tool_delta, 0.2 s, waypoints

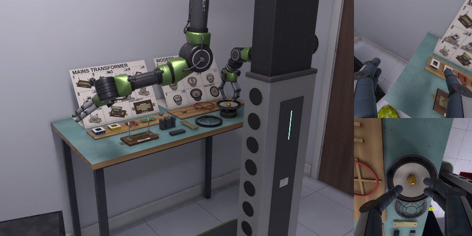R 265 557 1785, 4 100 -5, 72 -7 -69, 44, tips 0 -31 145, 12 30 147, -12 30 146. L -348 468 1353, -63 61 47, 53 -10 84, 126, tips 0 75 145, 12 -74 147, -12 -74 147. Base. Camera 659, 0 35 94, 100 1 0

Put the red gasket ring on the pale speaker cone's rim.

R499485494505507478557t500469500i500531500m500531500 L500500500 B500500499
